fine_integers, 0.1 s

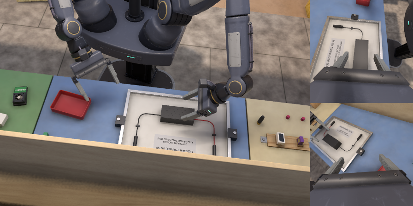R 458 61 924, 34 60 -73, 79 -60 -13, 110. L 391 356 870, 15 -64 -75, -98 -22 0, 79. Camera 1010 383 1816, -53 -12 -84, -32 95 6
45848,6090,92449,-23350,-10853,-8350,11000,39063,35612,86989,20261,-16159,7577,7900

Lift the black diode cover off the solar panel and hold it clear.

45859,6096,92438,-23351,-10852,-8345,11000,39336,34264,84994,20270,-16151,7580,7900
